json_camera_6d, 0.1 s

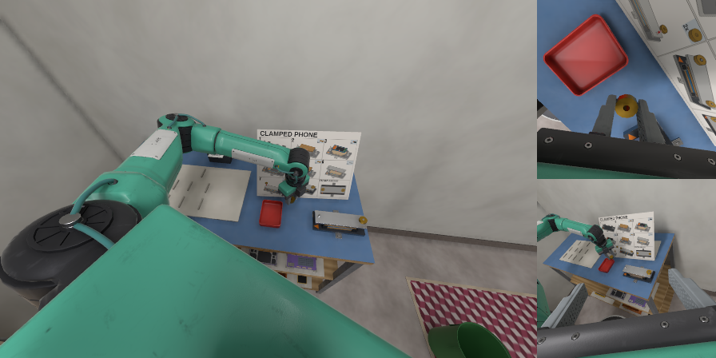R 513 115 142, -46 -30 84, 89 -21 41, 110. L 91 79 712, 1 62 78, 78 -49 39, 28. Base. Head 30 50. Camera 1557, 0 -64 -77
{"right": {"position": [0.513, 0.115, 0.142], "rotation": [-0.053, -0.931, -0.361, 0.889, -0.209, 0.408], "gripper": 0.110}, "left": {"position": [0.091, 0.079, 0.712], "rotation": [-0.624, -0.610, 0.489, 0.782, -0.490, 0.385], "gripper": 0.028}, "base": [0.000, 0.000, 0.000], "head": [0.523, 0.873]}

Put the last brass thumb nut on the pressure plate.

{"right": {"position": [0.513, 0.115, 0.142], "rotation": [-0.054, -0.930, -0.362, 0.889, -0.210, 0.408], "gripper": 0.110}, "left": {"position": [0.141, 0.096, 0.698], "rotation": [-0.784, -0.483, 0.391, 0.621, -0.616, 0.484], "gripper": 0.012}, "base": [0.000, 0.000, 0.000], "head": [0.523, 0.873]}
